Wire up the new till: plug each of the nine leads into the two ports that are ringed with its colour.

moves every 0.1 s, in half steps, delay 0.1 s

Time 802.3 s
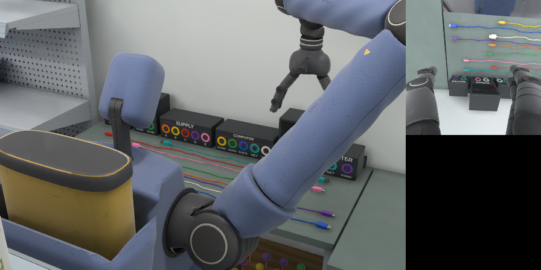C525 R570639580500600499412500548152t500408677i515590678m485590678e593554472

R497498499
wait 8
Rt500501500i500499500m500499500
R496494500t500509500i500491500m500491500e494496496
R496492500t500512500i500488500m500488500e486490493
Rt500511499i500489499m500489499
R497496499t500508499i500490499m500490499
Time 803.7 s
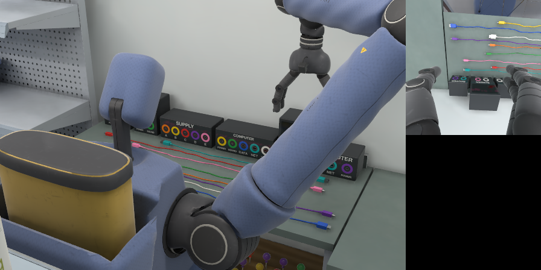C525 R569638580500600499412500548138t500419677i515579679m485579679e591553471

Rt500506500i500489500m500489500
Rt500506500i500488500m500488500
Rt500506500i500488500m500488500
Rt500507500i500488500m500488500
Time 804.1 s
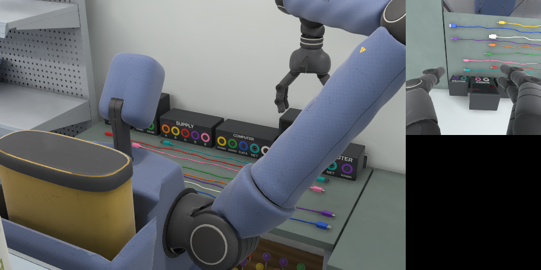C525 R570638580500600499412500548115t500428677i515565678m485565678e590552471

R495496498t500508500i500488500m500488500
R493494499t500509500i500488500m500488500
R493494499t500509500i500495500m500495500
Rt500509500i500496500m500496500
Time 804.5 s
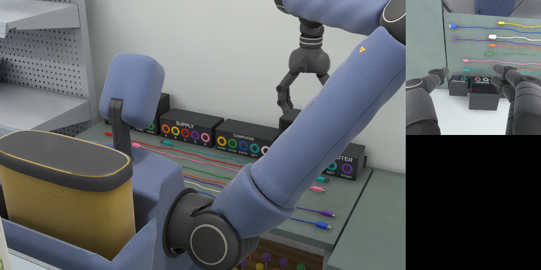C525 R569638580500600499412500548091t500437677i515551678m485551678e590552471

Rt500510500
Rt500499500i500499500m500499500
Rt500510499i500489499m500489499
Rt500504500i500499500m500499500
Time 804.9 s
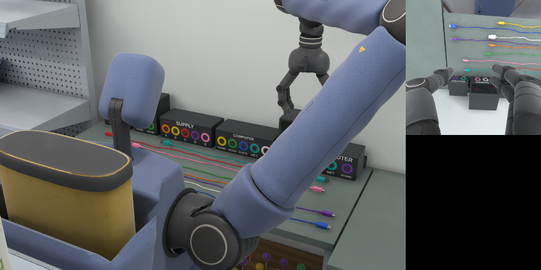C525 R569637580500600499412500548082t500445677i515549678m485549678e590552471

Rt500505500
hold
R497490499e504496498
R497482499e504486498
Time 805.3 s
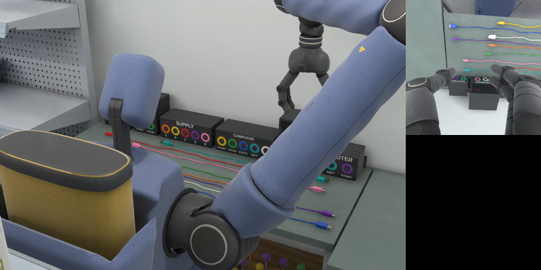C525 R569637580500600499412500548074t500451677i515547678m485547678e590552471

R496472500e504476500
R496464500e504468500
R497454499e502462499
R497446499e499458498
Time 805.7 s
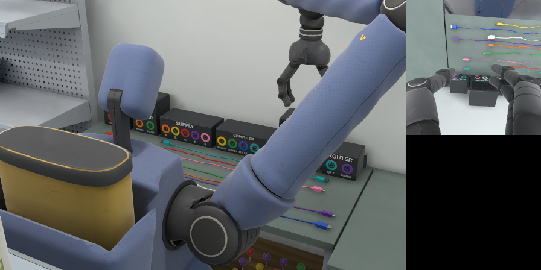C525 R569631580500600499412500548074t500451677i515548678m485548678e590547471

R497446499e499458498
R495454498e502460499
R497458499e504462500
R497456499e504462500
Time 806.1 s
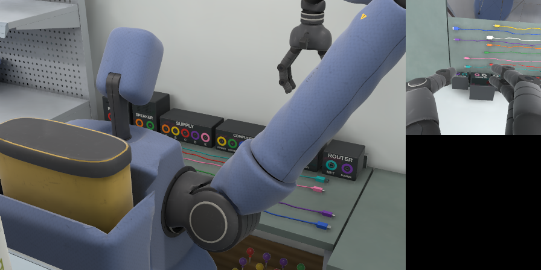C525 R569621580500600499412500548074t500451677i515548678m485548678e589537470

R497454499e504460498
R496454500e504460498
R496456500e504460500
R496456500e504460500
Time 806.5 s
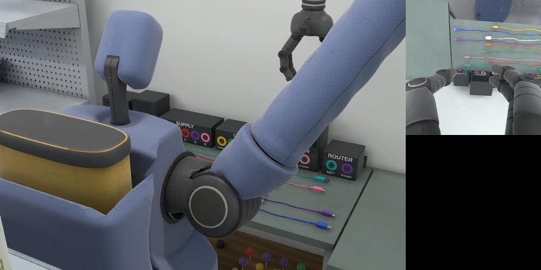C525 R569612580500600499412500548074t500451677i515548678m485548678e589528470

R497456499e506460500
R497454497e506460500
R497452497e504460498
R496454500e504460498
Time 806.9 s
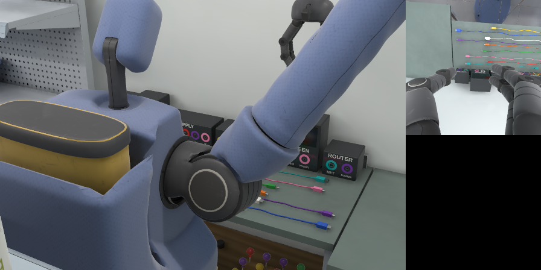C525 R569603580500600499412500548074t500451677i515548678m485548678e589519470

R496456500e504460500
R496456500e504460500
R497454499e504460500
R497456499e504462500
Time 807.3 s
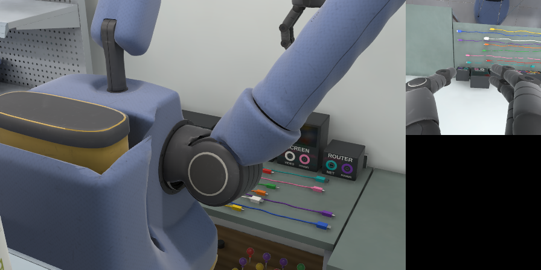C525 R569594580500600499412500548074t500451677i515548678m485548678e589510470

R497458499e506462500
R496454500e504460498
R495454498e504460500
R495454498e504460500
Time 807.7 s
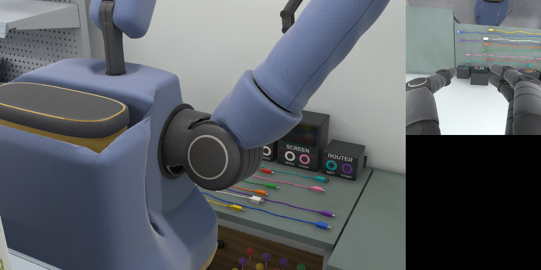C525 R569585580500600499412500548074t500451677i515548678m485548678e589501470

R497456499e506462500
R497460499e506462500
R497468499e512466502
R496478500e512478502
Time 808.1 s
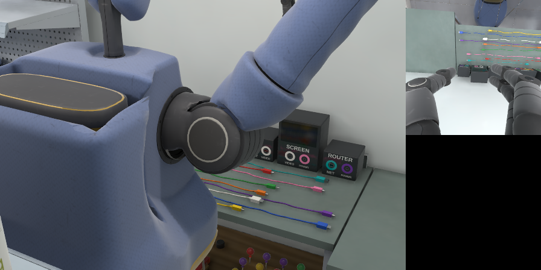C525 R569576580500600499412500548074t500451677i515548678m485548678e589492470

R496488500
hold
hold
hold
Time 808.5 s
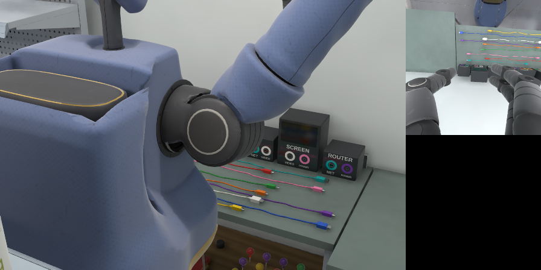C525 R569575580500600499412500548074t500451677i515548678m485548678e590489471

hold
B500501500
B498506498
B495514496
B492523494
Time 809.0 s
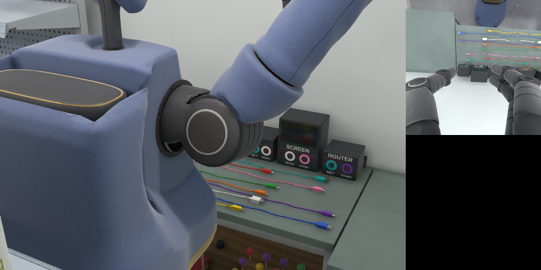C525 R569575580500600499413500548074t500451677i515548678m485548678e589489471

B490531491
B487539489
B484547487
B482554485
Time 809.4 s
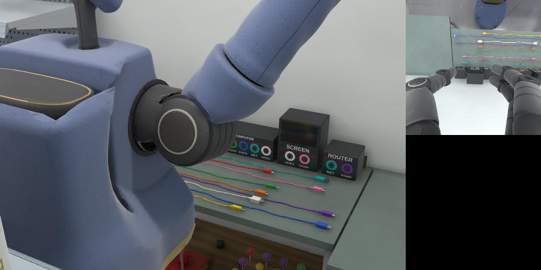C525 R555574580500600499414500551074t500451677i515548678m485548678e575489470

B481559483
B480563482
B479567482
R497498499 B478568481
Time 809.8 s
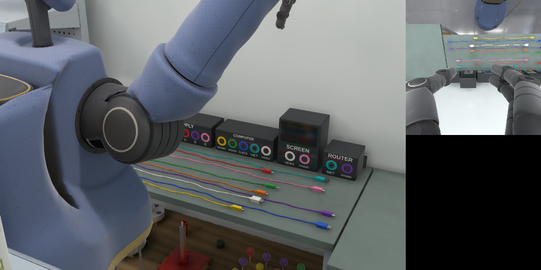C525 R534574579500600499416500555074t500451677i515548678m485548678e550489468

B478569481
B478568481
B479565482
B480562482
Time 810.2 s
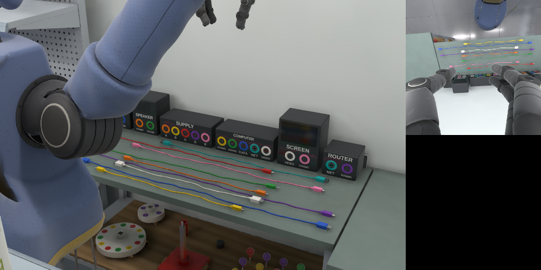C525 R509574580500600499420500560074t500451677i515548678m485548678e519489468

B481558484
B483551486
B485546487
B488538489
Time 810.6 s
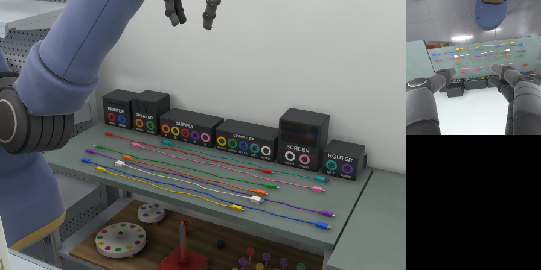C525 R489574582500600499422500563074t500451677i515548678m485548678e493489470

B490531491
B493521494
B496512497
hold
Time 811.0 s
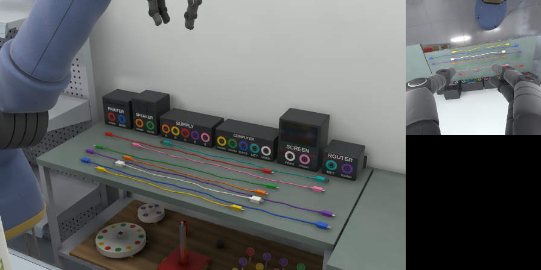C525 R479574583500600499424501565074t500451677i515548678m485548678e479489471

hold
hold
hold
hold
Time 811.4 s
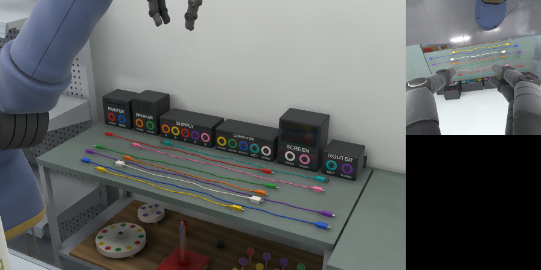C525 R480575583500600499424500565074t500451677i515548678m485548678e477489471

hold
hold
hold
hold
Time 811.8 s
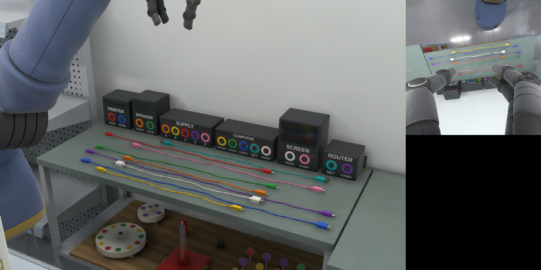C525 R479574583500600499424500565074t500451677i515548678m485548678e477489471

hold
E499500
E486508
E461522
E435537
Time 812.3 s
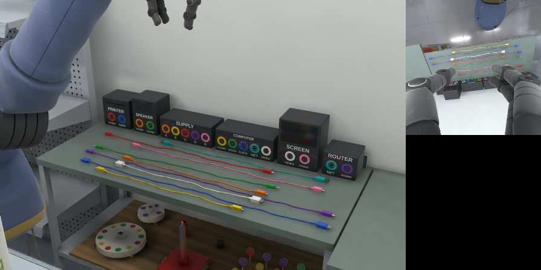C525 R479574583500600499424500565074t500451677i515548678m485548678e477489471

E423543
E434537
hold
hold
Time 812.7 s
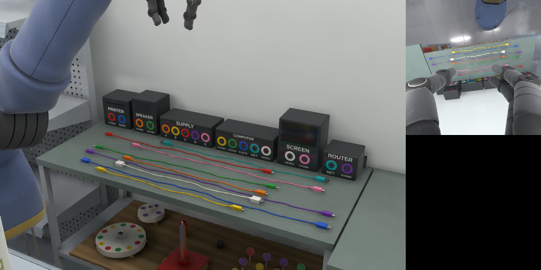C525 R479574583500600499424500565074t500451677i515548678m485548678e477489471

hold
hold
hold
hold
hold
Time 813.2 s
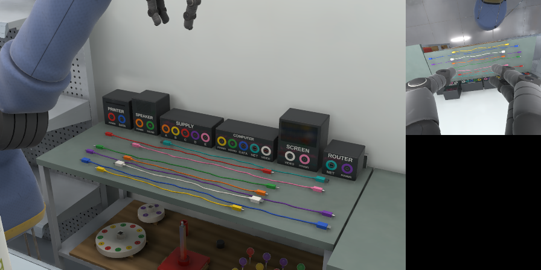C525 R479574583500600499424500565074t500451677i515548678m485548678e477489471

hold
R501498496
R509496491501502498500
R517496483503504500500
R526496477506506499500e504510463
R535496468506506499500e500510454
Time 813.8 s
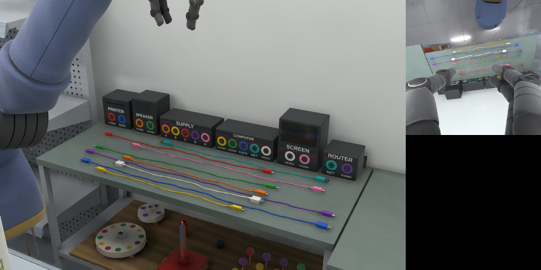C525 R482574581500600500425500566074t500451677i515548678m485548678e478490469

R541496463506508499500e502514448
R547498457507508497500e506520443
R554502450508510499500e505524433
R556504444508510499500e504528427
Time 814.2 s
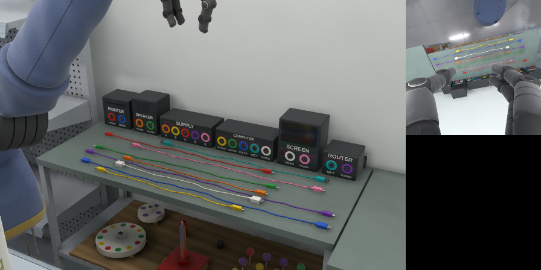C525 R491574574500600505429497570074t500451677i515548678m485548678e478492458

R560508439510510500500e505534423
R559512436510512500500e506538421
R559516434510512500500e506542421
R557522432510510500500e506548421
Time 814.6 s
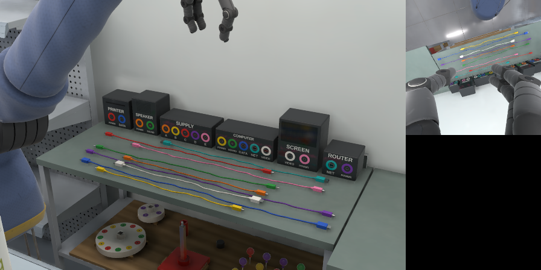C525 R504577561500599512434491575074t500451677i515548678m485548678e479499442

R555530436509510501500e507552424
R552536436509510501500e508556425
R548540438509508501500e510560426
R543542442510508502500e510562429
